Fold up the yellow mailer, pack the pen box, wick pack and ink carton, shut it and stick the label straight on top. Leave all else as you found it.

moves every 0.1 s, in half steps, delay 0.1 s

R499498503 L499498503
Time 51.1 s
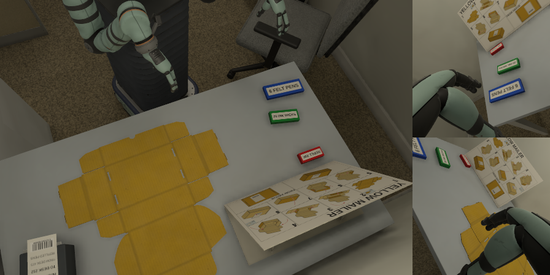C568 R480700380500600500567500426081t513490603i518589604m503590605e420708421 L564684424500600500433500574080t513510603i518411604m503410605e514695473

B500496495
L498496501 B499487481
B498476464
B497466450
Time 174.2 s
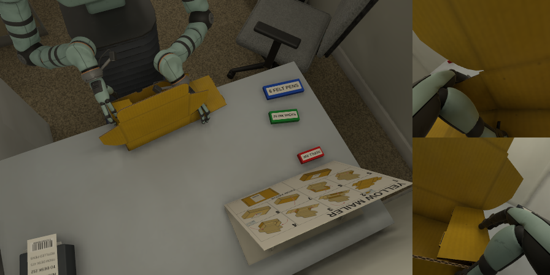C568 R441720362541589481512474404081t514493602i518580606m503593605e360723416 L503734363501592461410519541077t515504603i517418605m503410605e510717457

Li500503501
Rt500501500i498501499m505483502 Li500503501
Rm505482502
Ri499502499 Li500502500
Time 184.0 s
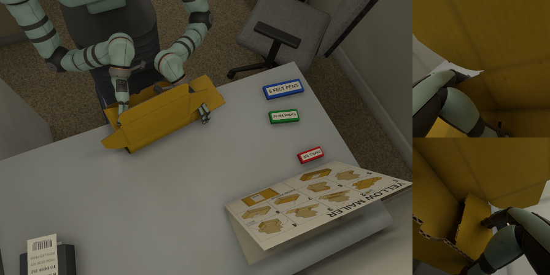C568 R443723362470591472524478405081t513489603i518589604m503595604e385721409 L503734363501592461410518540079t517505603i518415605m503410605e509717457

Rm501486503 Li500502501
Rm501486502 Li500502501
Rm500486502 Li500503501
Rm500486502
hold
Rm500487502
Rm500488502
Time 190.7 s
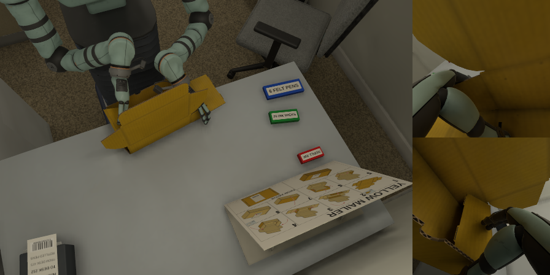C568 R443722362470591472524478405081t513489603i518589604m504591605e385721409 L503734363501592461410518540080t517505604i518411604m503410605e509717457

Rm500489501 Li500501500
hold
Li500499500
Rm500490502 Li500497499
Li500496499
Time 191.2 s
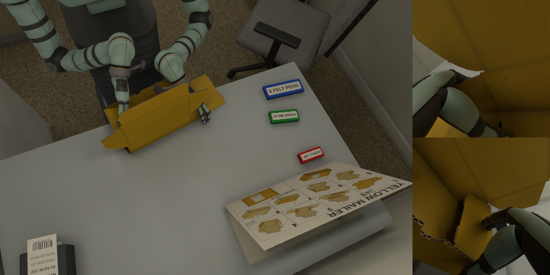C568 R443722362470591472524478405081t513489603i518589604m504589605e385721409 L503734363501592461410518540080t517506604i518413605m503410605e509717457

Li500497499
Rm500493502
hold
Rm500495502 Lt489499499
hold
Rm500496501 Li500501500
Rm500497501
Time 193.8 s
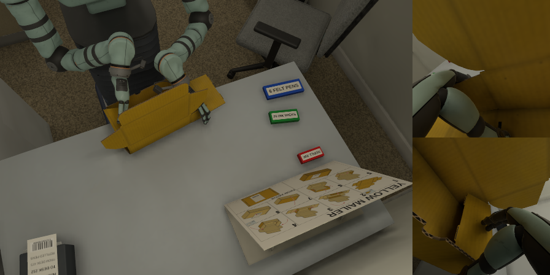C568 R443722362470591472523478405081t513489603i518589604m504589605e385721409 L503734363501592460410518540080t517505603i518410604m503410605e509717457

Rm500502501
hold
Lm500499500
Rm499498501 Lm500499499
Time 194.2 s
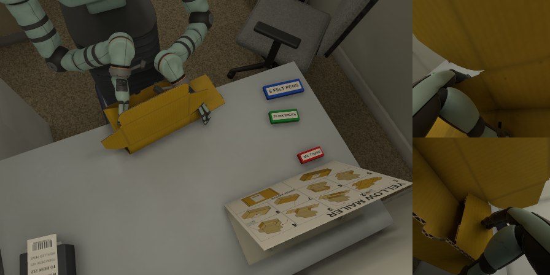C568 R443723362470591472523478405081t513489603i518589604m504593605e385721409 L503734363501592460410518540080t517505603i518410604m503410605e509717457

Rm499497501
Rm499496501
Rm499495501
Li500501501m500501501
Rm500494501
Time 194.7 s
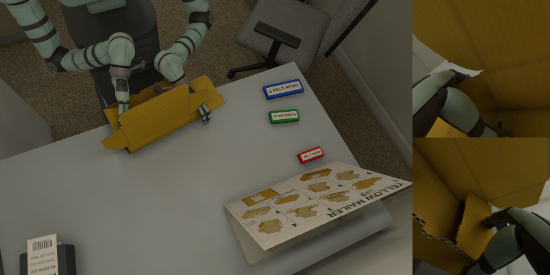C568 R443723362470591472524478405081t513489603i518589604m504593605e385721409 L503735363501592460410518540080t517505603i518410604m503409605e509717457

Rm500493501
Lt489498500
Rm499492502
hold
Rm499491502
hold
Rm500490502
Rm500489502
hold
Rm499488502
hold
Rm499487502
hold
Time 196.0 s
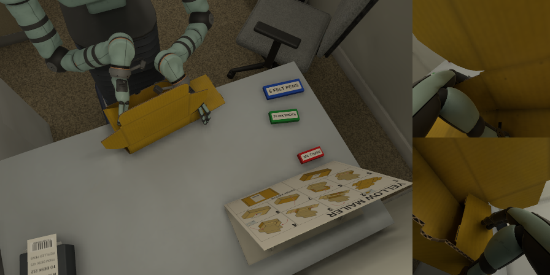C568 R443723362470591472524478405081t513489603i518589604m503591605e385721409 L503734363501592461410518540080t517506603i518411604m503410605e509717457

Rm500488502
Rm500488502 Li499500500
hold
hold
hold
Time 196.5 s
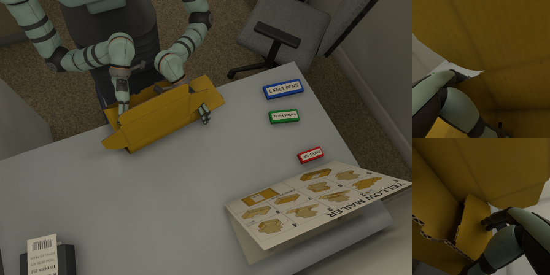C568 R443722362470591472524478405081t513489603i518589604m503588605e385721409 L503734363501592461410518540080t517506603i517411604m503410605e509717457

Rm500491502
Li501500500
Rm501493502
Rm501494502
hold
Rm501495501
Rm501496501
Li500499500
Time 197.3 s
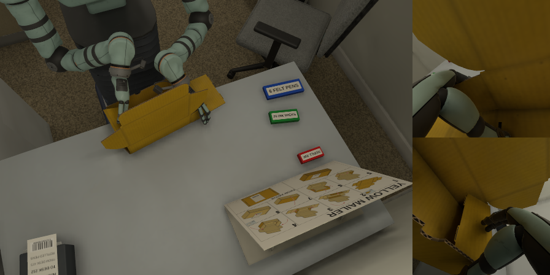C568 R443722362470591471523478405081t513489603i518589604m503587606e385721409 L503734363501592460410518540080t517505603i518411604m503410605e509717457

Rm501497501
Li500499500
Rm501498501
hold
Rm501499501
hold
hold
Rm501500501
hold
Rm501501500 Li499499500
Lt488498500
Rm502501500 Li499499500
Rm502501501
Rm502502501
hold
Li501499500
Rm501503500
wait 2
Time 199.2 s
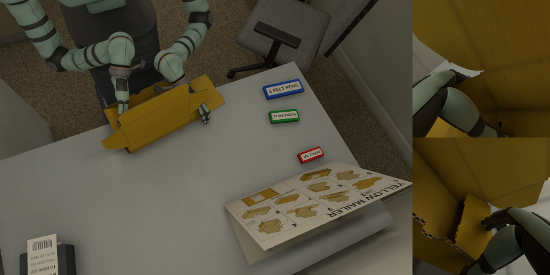C568 R443722362470591472523478405081t513489603i518589604m504589605e385721409 L503734363501592460410518539080t517505604i518410604m503410605e509717457

hold
hold
hold
Rm500499501
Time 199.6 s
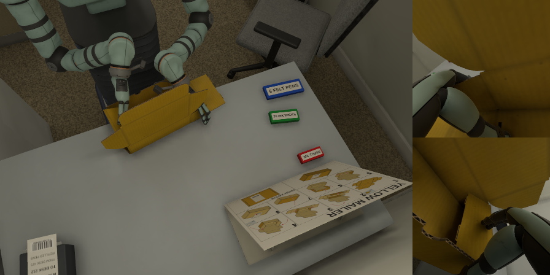C568 R443723362470591472523478405081t513489603i518589604m504592605e385721409 L503734363501592460410518540080t517505603i518411604m503410605e509717457

Lt489499499i500501500
Rm500498501
hold
Rm499497501
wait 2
Rm499496501
R495504496504498498500
R492502493506484495500
R486498491508472489500m499496502
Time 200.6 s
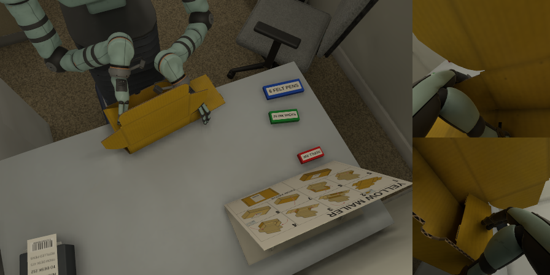C568 R443722362474592471528479407081t513489603i518589604m503590605e382721407 L503734363501592460410518540080t517506603i518411604m503410605e509717457

R485500492511468486500e432494463 Lt489498499
R485502492511468487500m501498501e429488462
R485504492512468489500e428484465 Lt490499500
R485504492512466489500e428478465 Lt490499500m500500499
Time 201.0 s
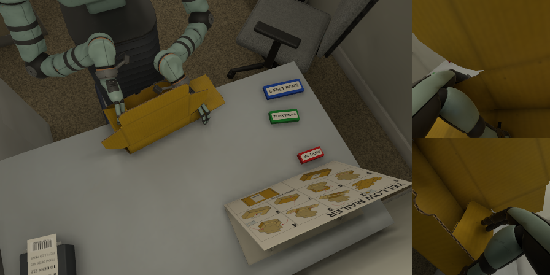C568 R440722361490595472549480415081t513489603i518589604m503588606e368718399 L503734363501592460410518540080t516505603i518411604m503410605e509717457

R486504491513466491500m501499500e430474464
R486504491512468494500e433470465
R486504491512468494500
R488504490511470495500m500499501 Lm500500501
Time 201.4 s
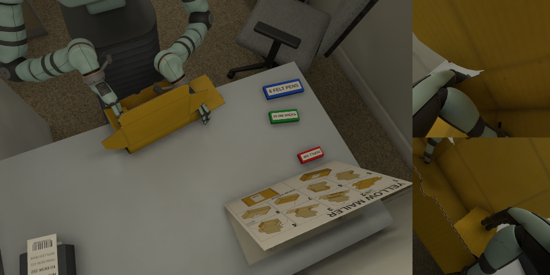C568 R438722360502598478568482429081t513489603i518589604m504590605e353712391 L503734363501592461410518540080t516505603i518411604m503410604e509717457

R494502492508482498500
hold
hold
hold
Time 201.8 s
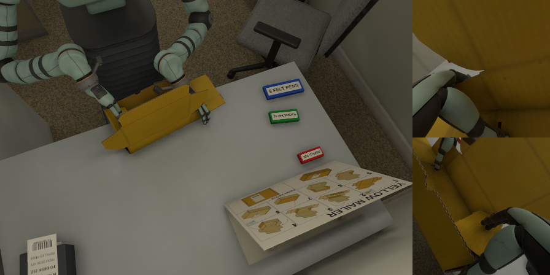C568 R437722359505598481573483434081t513489603i518589604m504590606e349709389 L503734363501592461410518540080t516505603i518411604m503410605e509717457

R498502492504486500500t500508501i500494501m499495500
R495502487507472501500t500514501i500489501m499491499
R494502483508468503500t500515501i500486501m499488500
R495502482508466503500t500513500i500488500m499487500
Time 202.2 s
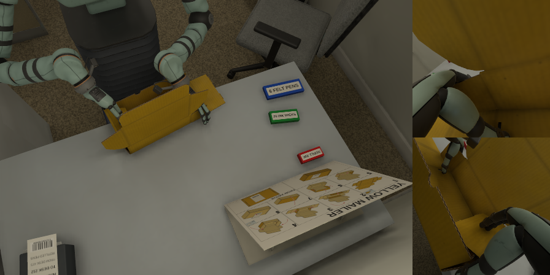C568 R436722357508599486583486447068t513502604i518578605m504586605e344703385 L503734363501592461410518540080t516505603i518411604m503410605e509717457

R498504483508466503500t500513500i500489500m499486501 Lm500501500
R498504483506468504500t500499500i500489500m500487501
R498504483506468504500i500495500m500487501
R498506483507468505500i500495500m499500500
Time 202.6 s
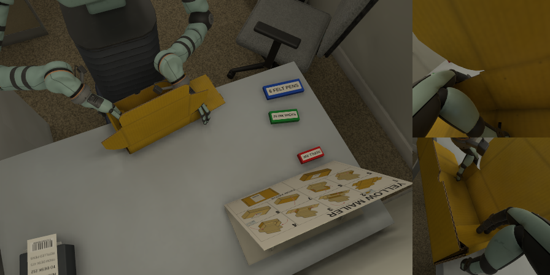C568 R436723354509599492595489469053t513506605i518565606m504578606e340695379 L503734363501592461410518540080t516505603i518411604m503411605e509717457

R499506485507468505500t500510500m499500500
R502506486506468504500t500513499
R504506487505468504500i499498499m500499500
R507508487505466504500t500507499i499496499m500497500 Lt490498500
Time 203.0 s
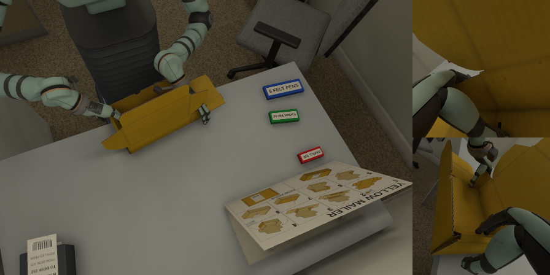C568 R437724352507600498599492493043t513515604i518564605m503578605e341690373 L503734363501592461410518540080t516505603i518411604m503411605e509717457

R510510488503466505500t500505500i499495500m500496500
R511512490501468506500i500496500
R511512490500468504500t500504500i500495500m500497500
R512512492500468504500t500505499i500494499m500496499
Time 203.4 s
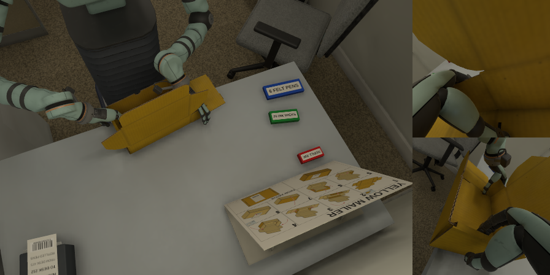C568 R439726350504600501598496518034t513520604i518560605m503574605e347688369 L503734363501592461410518540080t516506603i518411604m503411605e509717457

R511512495498468505500t500506499i499493499m500496499
R512512496498466505500t500506499i499493499m500496500
R512512496498468505500t501506499i500494499m500496500
R513512498497472504500t500491502i500508501m500492501 Lm500499500
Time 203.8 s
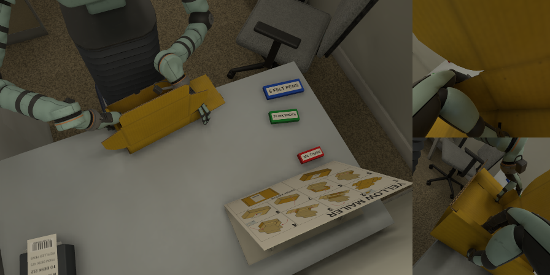C568 R441729349500600501591499543023t513526603i517554604m503569605e355687366 L503734363501592461410518540080t516506603i518411604m503411605e509717457

R509508500498482501500t499489501i500511501m500493500
R504502500t499489501i500511501
Rt500496500i500506500
Ri501500500m500499500 Lm500501500
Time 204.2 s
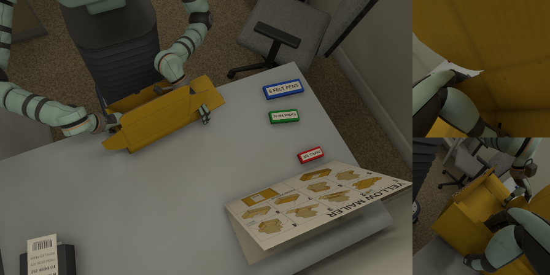C568 R442731349500600500587500550037t513515604i518566605m503563605e358687365 L503734363501592461410518540080t516506603i518411604m503410605e509717457

Rt500501500i500497500
Ri500496500
Rm500498500
hold
hold
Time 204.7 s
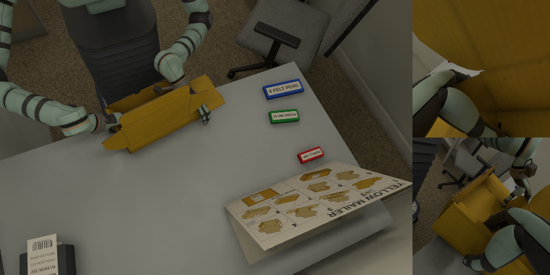C568 R442730349500600500587500550034t513516604i518563605m503563606e358687365 L503734363501592461410518540080t516506603i518411604m503410605e509717457

Ri500499500
Rm500498499
hold
Ri500499500m500498499 Lt489498500
Ri500498500
Rm500498500
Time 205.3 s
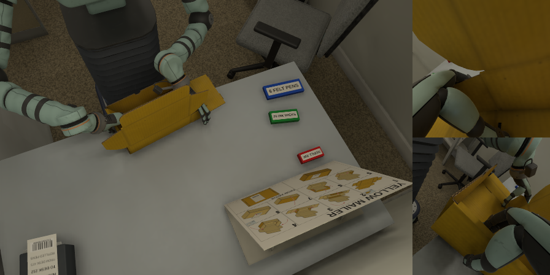C568 R442731349500600500587500550034t513516604i518562606m503562605e358687365 L503734363501592461410518540080t516506604i518411604m503410605e509717457

hold
Rm500498500
Lm500501501
hold
Ri500499499
hold
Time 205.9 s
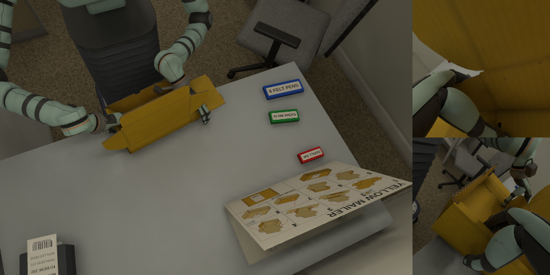C568 R442731349500600500587500550033t513516604i518561605m503562605e358687365 L503734363501592461410518540080t516505604i518411604m503411606e509717457

Lt490498499
Ri499500500
Lm500500499
hold
Lt491499499
Ri501500500 Lt491499500m500499500
Rm500499499 Lt491499500
hold
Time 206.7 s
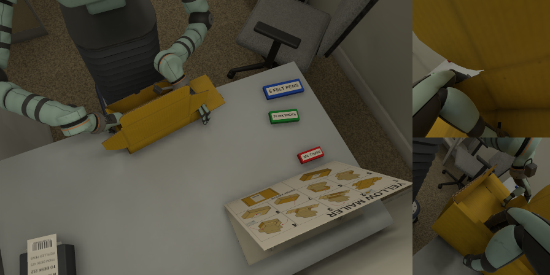C568 R442730349500600500587500550033t513516604i518562605m503562605e358687365 L503734363501592461410518540080t516506603i518411604m503410605e509717457

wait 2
Rm500499500
hold
Lm500501501
Li500501500
Li499503500m500501500
Li500502501
Li500499501
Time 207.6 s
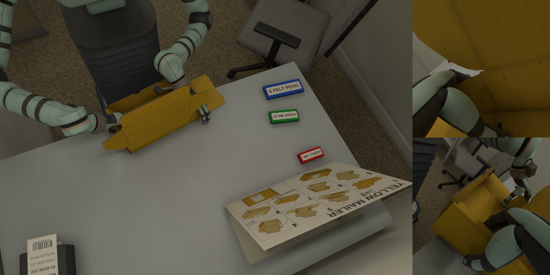C568 R442730349500600500587500549034t513516604i518562605m503562605e358687365 L503734363501592461410518540080t516506603i517413604m503411605e509717457

Li500498500
hold
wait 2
Rm500499500 Li500498499
hold
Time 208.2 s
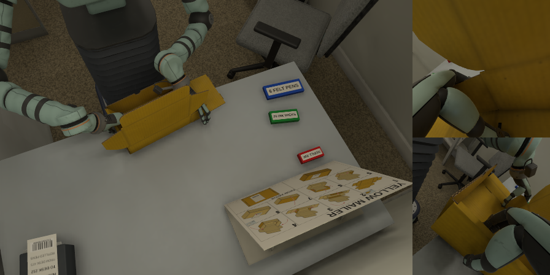C568 R442730349500600500587500549034t513516604i518562605m503562605e358687365 L503734363501592461410518540080t516506603i518413605m503411605e509717457

Li500497499
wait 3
Rm500498500
hold
hold
Li501501500m500499500
hold
Rm500499500
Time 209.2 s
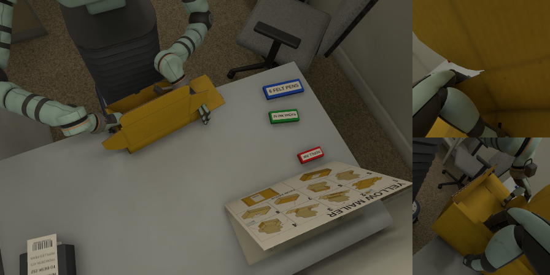C568 R442730349500600500587500550033t513516604i518562605m503562605e358687365 L503734363501592461410518540080t516506603i518410604m503410605e509717457

hold
Li499500501
hold
Lm500501500
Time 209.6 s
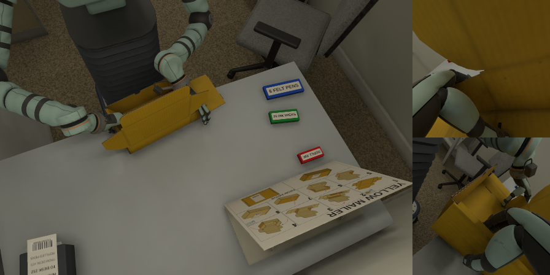C568 R442730349500600500587500549033t513516604i518562605m503562606e358687365 L503734363501592461410518540080t516506603i518410604m503410605e509717457

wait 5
Rm500499499
Li500498499
hold
hold
Li500497499
hold
Rm500499500 Li500497499
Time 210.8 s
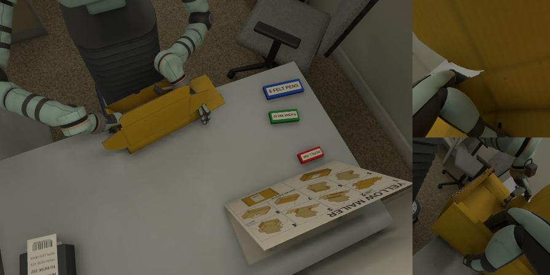C568 R442731349500600500587500549033t513516604i518562605m503562605e358687365 L503734363501592461410518540080t516506603i518412605m503410605e509717457

Rt500502500m500500501 Li500498499
R502500499503500496500t500507500i500494500
R504502498505500493500t500512500i500489500
R503504496506500490500t500511500i500501500 Li500499500
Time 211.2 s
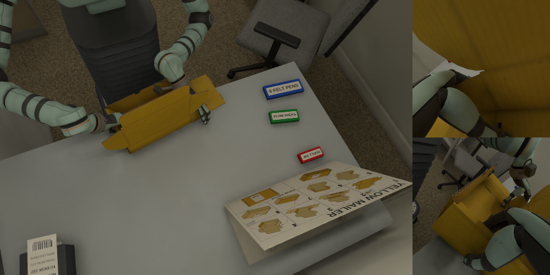C568 R442731349502600501587498550029t513520604i518560605m503562606e358688366 L503734363501592461410518540080t516506603i518411604m503410605e509717457

R498504496505500488500t500503499i499498499m500497499
R496504497505500488500t501514495i499491497m500493498
R497504499506500490500t503523489i499481494m500489496
R499502498t503525489i499481494m500491497
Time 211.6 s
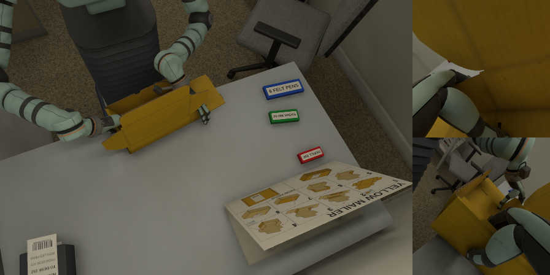C568 R442732348510599506586488549017t513527603i518555604m503558604e356691368 L503734363501592461410518540080t516505603i518410604m503410605e509717457

R500500500t503525489i499483494m500491498
R500498500i500483494 Li500501500
Rt503524489i500484494m500493498
Rt503523489i500485494m501494498
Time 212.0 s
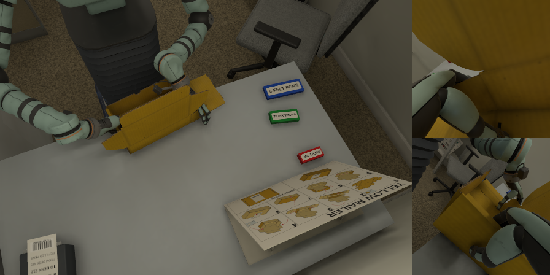C568 R441732348511599507586487549004t513532602i518549603m503550603e356691368 L503734363501592461410518540080t516505603i518410604m503410605e509717457

R503496501t503523489i499485494m501494498
Rt503524489
Rt503524488i497484493m500493497
hold
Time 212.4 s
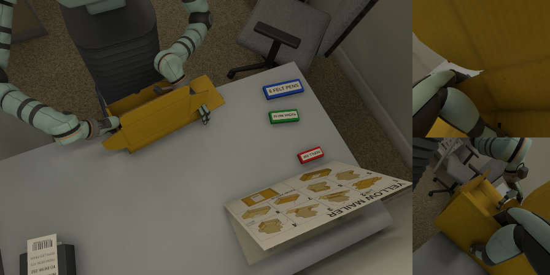C568 R441732348511599507586487549004t514533603i520548604m504550603e355691368 L503734363501592461410518540080t516506603i518411604m503410605e509717457

hold
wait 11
Rt503524488i503483492m500492497
hold
Lm500499500
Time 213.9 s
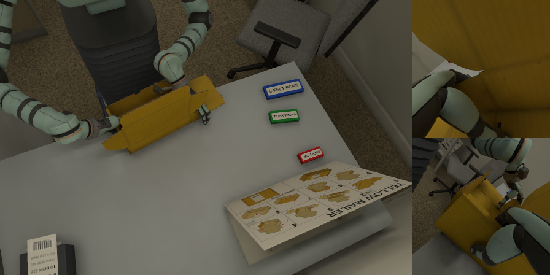C568 R440732348511599507586487549004t511532603i514548604m503549604e355691368 L503734363501592461410518540080t516505603i518410604m503410605e509717457

hold
hold
hold
Lm500501500
Rt503523489
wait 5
Lm500501501
hold
hold
Rt502522490i503484493m501493497
hold
Ri501486494m500493496
R503498505499502503500t501521490i497491496 L503518501499502494500
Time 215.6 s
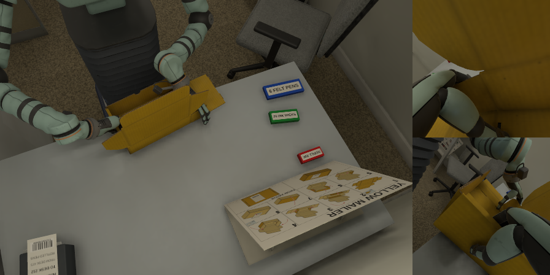C568 R441732348511599507586487549004t513532603i521548604m504549604e356691368 L503734363501592461410518540080t516506603i518410604m503411606e509717457

R498498514496506506500t500520491i497493497m500494497 L502518499498506492500m500500499
R496498522494510510500i498491496m501495497 L501518497498510492500e526488502
R497500524495512512500i499490496m501494497 L501518497499512494500
R498500523496510513500t502522490i499487495m501492496 L501518497499512494500
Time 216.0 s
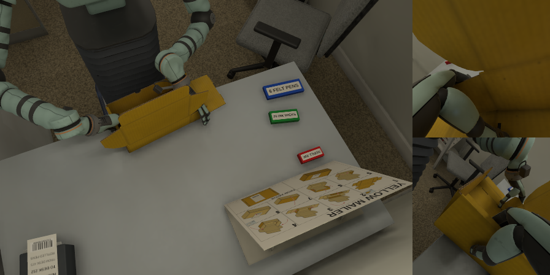C568 R440732351506600503589493544004t512532603i518549604m503550603e353690369 L503734362499592461412518545080t516506603i518410604m503411605e513715457

R498500523496510513500 L500518496499512494500
R499500521497510511500 L500518496498510492500
R500500513i498489496m500492497
hold
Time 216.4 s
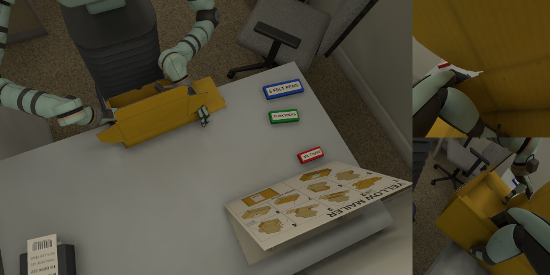C568 R439732355498600499593502537004t512532603i519547604m504549603e351688368 L503734362496592461416518552080t515507603i518410604m503411605e516714457

Rt502521491i498491496m500493497
Rt502520491m500494497
Rt502519493i499492497 Lm500499501
Rt502519492m500495498
hold
Rt502517493 Lm500501500
Ri500493497
Rt502516494m501496498
Rt501511496i500495498m501497499 Lt492497500
Rt500503499i499499500m500499500
Rt500499500i499501500m499501500
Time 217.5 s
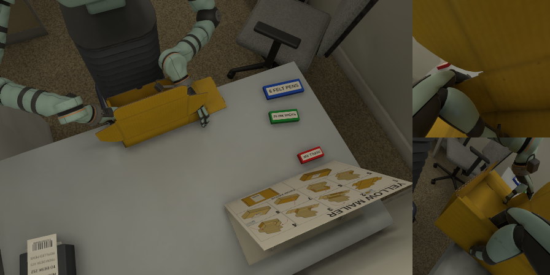C568 R439732355498600500593502538005t512531604i519548604m503549604e351688368 L503734362496592461416518552080t515507603i518410604m503410606e516714457

Rt500499500i500502500m499502500
Rt500499500i500502500m500502500
Rt500498500i500503500m500503500 Lt493498500
Rt501492500i500507501m500507501 Lm500501500
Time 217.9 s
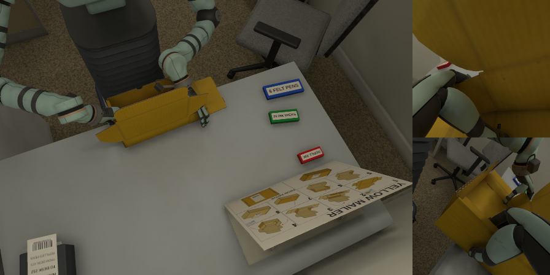C568 R439732355498600500593502538010t511528604i518550604m503551604e351689368 L503734362496592461416518552080t515507603i518410604m503410605e516714457

Rt501486500i500512501m500512501 Lm500501499
Rt501489500m501509501
hold
Rm501502500
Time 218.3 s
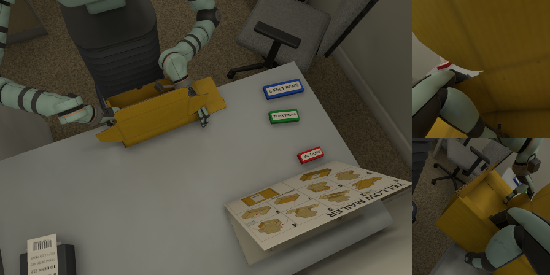C568 R439732355498600500593502538032t512517604i518561605m503562605e351689368 L503734362496592461416518552080t515507603i518410604m503411605e516714457

hold
Ri500501500
Lm500499501
R500488500
R498458496503500492500
